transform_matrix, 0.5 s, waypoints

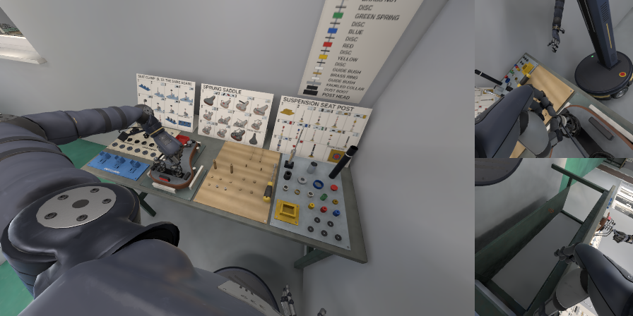R 230 -164 702, 95 -2 -30, -5 98 -22, 96, tips 15 -12 123, 21 106 124, 4 106 125, -13 107 122, -28 104 102. L 344 498 921, 0 0 -100, 7 100 0, 0, tips 18 -36 105, 19 -57 108, 6 -45 62, -10 -42 56, -22 -42 51. Head 32 49. Camera 117 41 1448, 56 35 -75, 52 -85 0
right matrix: -0.295 -0.047 0.954 0.230 -0.221 0.975 -0.020 -0.164 -0.930 -0.217 -0.298 0.702; gripper: 0.096; thumb: 0.015 -0.012 0.123; index: 0.021 0.106 0.124; middle: 0.004 0.106 0.125; ring: -0.013 0.107 0.122; little: -0.028 0.104 0.102
left matrix: -0.998 0.068 -0.001 0.344 0.068 0.998 0.001 0.498 0.001 0.001 -1.000 0.921; gripper: 0.000; thumb: 0.018 -0.036 0.105; index: 0.019 -0.057 0.108; middle: 0.006 -0.045 0.062; ring: -0.010 -0.042 0.056; little: -0.022 -0.042 0.051
head: 0.551 0.849

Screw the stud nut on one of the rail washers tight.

right matrix: -0.293 -0.050 0.955 0.230 -0.224 0.974 -0.018 -0.164 -0.929 -0.220 -0.297 0.702
left matrix: -0.537 -0.844 -0.005 0.344 -0.844 0.537 0.002 0.503 0.001 0.006 -1.000 0.922; gripper: 0.004; thumb: 0.017 -0.034 0.105; index: 0.018 -0.060 0.108; middle: 0.006 -0.044 0.067; ring: -0.010 -0.040 0.059; little: -0.022 -0.042 0.054
head: 0.556 0.852
